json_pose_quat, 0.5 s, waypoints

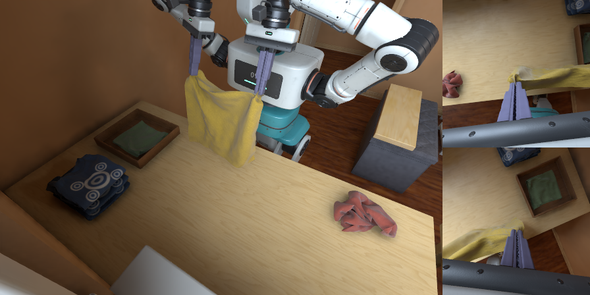R 333 -133 335, 17 -8 -98, -39 -92 0, 2. L 291 102 336, 22 4 -98, 17 -99 0, 2. Base. Camera 817 398 690, -54 -46 -71, -65 76 0
{"right": {"position": [0.333, -0.133, 0.335], "rotation": [0.020, 0.975, -0.199, 0.094], "gripper": 0.002}, "left": {"position": [0.291, 0.102, 0.336], "rotation": [0.010, -0.990, -0.085, -0.110], "gripper": 0.002}, "base": [0.000, 0.000, 0.000]}

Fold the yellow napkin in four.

{"right": {"position": [0.355, -0.130, 0.278], "rotation": [0.018, 0.977, -0.199, 0.077], "gripper": 0.001}, "left": {"position": [0.313, 0.106, 0.279], "rotation": [0.006, -0.992, -0.085, -0.089], "gripper": 0.000}}
